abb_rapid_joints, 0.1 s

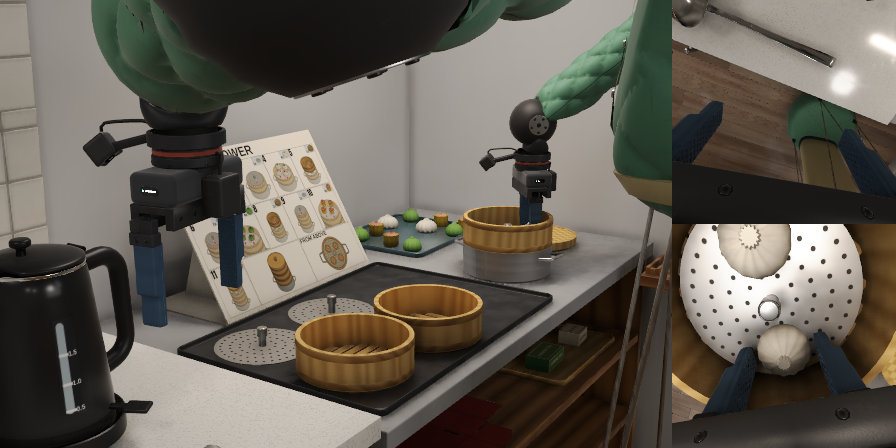R joints 34 93 -76 116 72 -52 -1, 439 -627 84, -1 0 -100, 51 -86 0, 56. L joints 40 83 -57 136 74 -82 52, 481 406 265, 0 0 -100, 0 -100 0, 110. Torso joints 945. Base. Camera 2 1055 529, 44 -86 -25, -89 -45 -1
T_ROB_R: MoveAbsJ [34.2,92.9,-75.9,115.6,71.5,-52.1,-1.1], vmax, fine, tool0;
T_ROB_R: g_MoveTo 55.8;
T_ROB_L: MoveAbsJ [39.6,83.2,-56.9,136.1,73.8,-82.0,52.4], vmax, fine, tool0;
T_ROB_L: g_MoveTo 110.0;
Set_torso [944.5];
Set_base [0.0,0.0,0.0];

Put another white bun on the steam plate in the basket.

T_ROB_R: MoveAbsJ [35.3,95.3,-74.0,117.6,74.1,-54.3,-2.4], vmax, fine, tool0;
T_ROB_L: MoveAbsJ [39.6,83.3,-57.0,136.2,73.8,-82.0,52.4], vmax, fine, tool0;
